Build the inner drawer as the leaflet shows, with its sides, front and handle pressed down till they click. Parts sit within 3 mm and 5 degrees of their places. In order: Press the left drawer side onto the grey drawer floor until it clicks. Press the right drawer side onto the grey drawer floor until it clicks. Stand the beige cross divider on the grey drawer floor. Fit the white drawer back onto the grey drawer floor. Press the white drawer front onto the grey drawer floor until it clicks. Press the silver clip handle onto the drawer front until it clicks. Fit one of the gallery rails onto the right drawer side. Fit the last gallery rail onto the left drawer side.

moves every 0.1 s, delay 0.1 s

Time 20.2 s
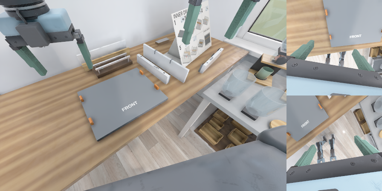C551 R539532322500600501597500523110e607503294 L447550314500600500597500524110e392509262 E486551

hold
E510501
E535502
E565504
E587505
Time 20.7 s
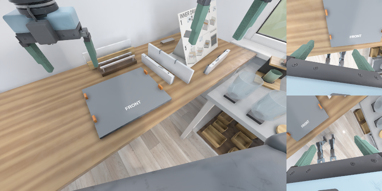C552 R545532319500600501599500516110e611503286 L453550317500600500599500517110e394508270 E491551

E590505
E570504
hold
hold
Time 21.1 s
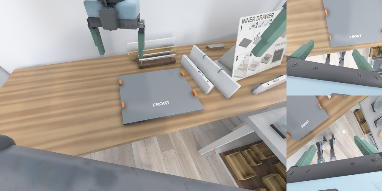C553 R572532298501600501598500481110e623503245 L485549329500600500598500482110e413508304 E511553

hold
hold
hold
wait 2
R501503506500499500500 L499494505
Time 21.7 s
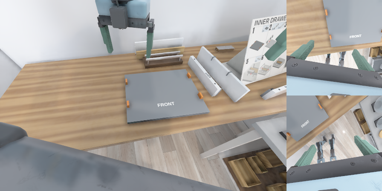C553 R574532296501600501597500478110e623503241 L488549329500600500598500479110e416508307 E513553

R502508514500497500481 L498487513
R503518525500495500500 L497479526
R503527534500493500471 L496474537
R504532539500492500500 L495471543
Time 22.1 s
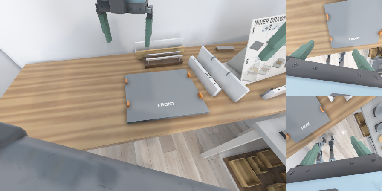C553 R575537303501600501599500483084e622504244 L487543337500600500598500479110e418507307 E513553

R505533539500492500484e491512522 L494472545
R504532536500493500500 L494476543
R504529533501494500500 L495481539
R504530533501493500486 L496489532
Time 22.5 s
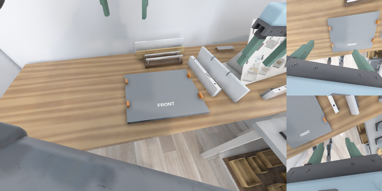C553 R576551319500600500600500494061e618510254 L484531355500600499598499479110e429504308 E513553

R504532536501492500500 L497499523
R504535538500492500495 L498505514
R504535539500493499500e480516524
R504536539501493499500e478517524
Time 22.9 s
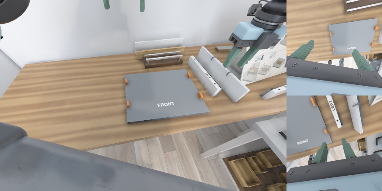C553 R578565335500600500600500506042e612518264 L483531364500600500598500478110e439505308 E513553

R504535538501492500500e475519525
R505536536501492500500
R504537534501493500500
R503532527501495500500
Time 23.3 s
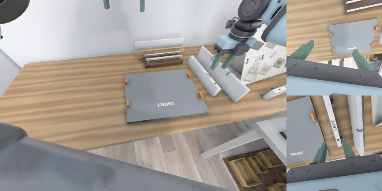C553 R580580351500600500599500517042e602526275 L483530364500600500598500478110e439505308 E513553

R501524516500497500500
R501514507
R500506503
hold
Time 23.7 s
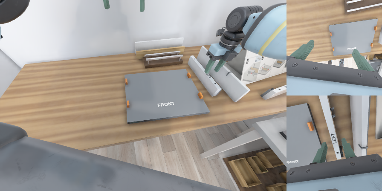C553 R580589357500600500598500521042e593534281 L483530364500600500598500479110e439505308 E513553

hold
hold
R500508501501500500500
R500517501
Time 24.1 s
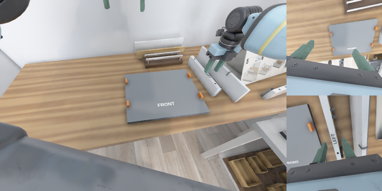C553 R580589358500600500598500521042e593534281 L483530364500600500598500479110e439505308 E513553

R500525500
R500527501
R500525500e499510500
R499520500e498506501
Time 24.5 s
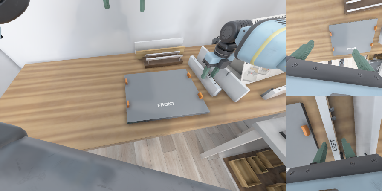C553 R580600358500600501598500521042e593539281 L483530364500600500598500479110e439505308 E513553

R500511500
hold
hold
R500499500500500500460
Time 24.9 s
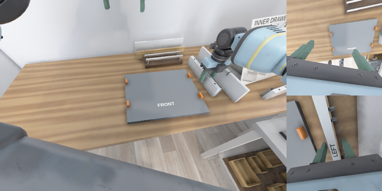C553 R580604358500600501598500521042e593541281 L483531364500600500598500479110e439505308 E513553

R500500500500500500460
R500500500500500500466
hold
R500499500
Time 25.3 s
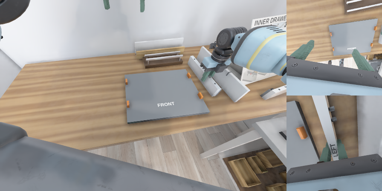C553 R580604358500600501598500521018e593541281 L483531364500600500598500479110e439505308 E513553

R500495500
R500489500
R500479500
R499474500
R500477501501500500500
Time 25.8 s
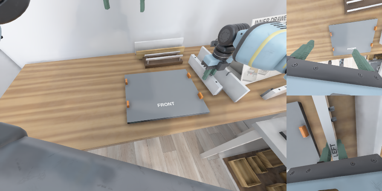C553 R580600358500600500598500521018e593539281 L483531364500600500598500479110e439505308 E513553

R500484501
R500492500
hold
hold
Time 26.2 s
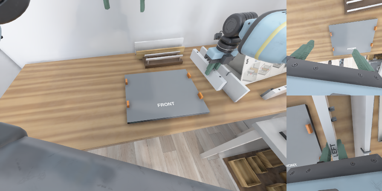C553 R580593358500600501598499521018e593535281 L483531364500600500598500479110e439505308 E513553

hold
hold
Re501505501
hold
Re502510500
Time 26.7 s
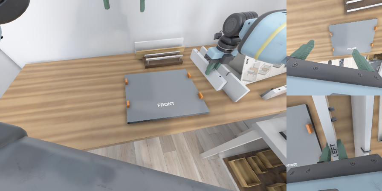C553 R580593358500600501598500521018e593536281 L483531364500600500598500479110e439505308 E513553

hold
R499499500e501510501
R493496498
R483495495
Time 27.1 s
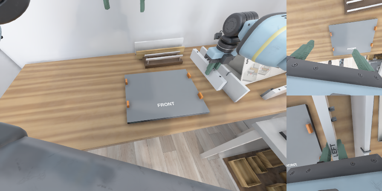C553 R580593358500600501598500521018e593540281 L483531364500600500598500479110e439505308 E513553

R470493491501501500500
R459495487
R453495486
R451496485500501500500
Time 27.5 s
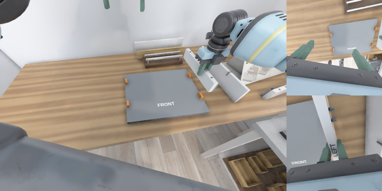C553 R566591353501600502598499520018e595540280 L483530364500600500598500479110e439505308 E513553

R450497485e489497505
R450497485500501501500e486496507
R451496485e484497507
R451497485e482499507
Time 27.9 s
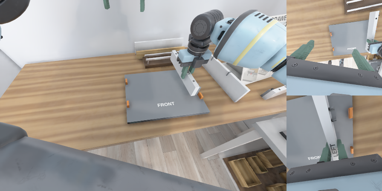C553 R544590347500600501598499518018e590539282 L483531364500600500598500479110e439504308 E513553

R451497485500501500500e478498508
R450499484e474499509
R450497485501501500500e473498508
R451497485501501501500e473499507
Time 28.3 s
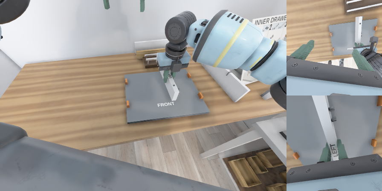C553 R523589340501600501599499517018e581539286 L483531364500600500598500479110e439505308 E513553

R452498485e470499507
R451499485e467499506
R451499486501501500500e465499504
R451501486e462500503
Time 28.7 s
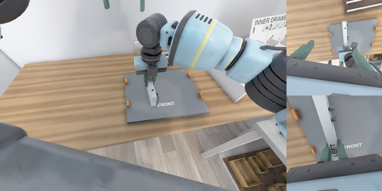C553 R502589333500600501599500516018e568538288 L483530364500600500598500479110e439505308 E513553

R453503486500501501500e464501501
R458506486500501501500
R470507491
R483508495
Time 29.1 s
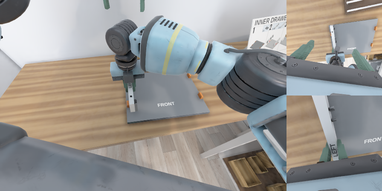C553 R483591327500600501599500514018e553539289 L483531364500600500598500479110e440505308 E513553

R494505498
hold
R500499500
hold
R500500500
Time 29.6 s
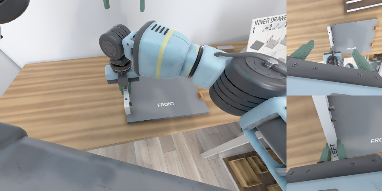C553 R480593326500600501599500514018e549541288 L483530364500600500598500479110e439505308 E513553

R501502499
R501505498500500499500
R501507499
R500509500
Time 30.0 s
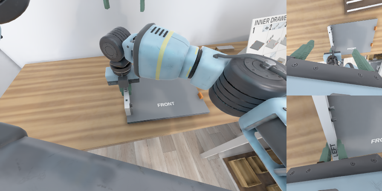C553 R480595325501600500599499514018e549541288 L483530364500600500598500479110e439505308 E513553

R500511500
R500512500
R500513500
R500513500
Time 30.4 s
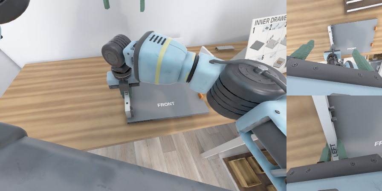C553 R480600326500600501599500514018e549544288 L483530364500600500598500479110e439505308 E513553

R500513500
R501516500
R501517500
R501516500
R501512500
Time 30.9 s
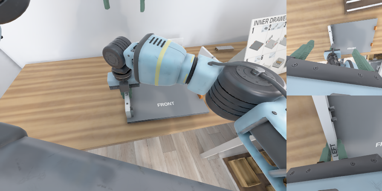C553 R480600326500600501599500514018e549545289 L483530364500600500598500479110e439505308 E513553

R501507500
R501502500
R500498500e499495500
R500497500
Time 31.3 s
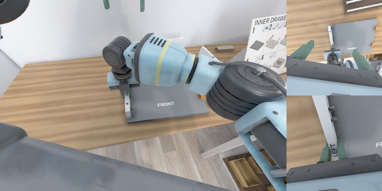C553 R480600326500600501599500514018e549545288 L483531364500600500598500479110e439505308 E513553

hold
hold
R501498500500500499522
hold
